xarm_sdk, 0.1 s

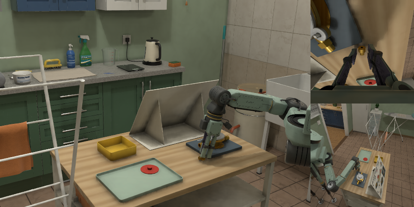R 605 -54 41, 14 13 -98, -70 71 0, 30. Base. Camera 95 1178 681, 50 -81 -31, -85 -53 3
arm.set_servo_cartesian([605.2, -54.2, 41.0, -180.0, 11.0, -135.6])
arm.set_gripper_position(212)
base.move(0.0, 0.0, 0.0)

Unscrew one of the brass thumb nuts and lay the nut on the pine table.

arm.set_servo_cartesian([604.5, -54.9, 28.0, -180.2, 11.0, -135.8])
base.move(0.1, -0.1, 0.0)
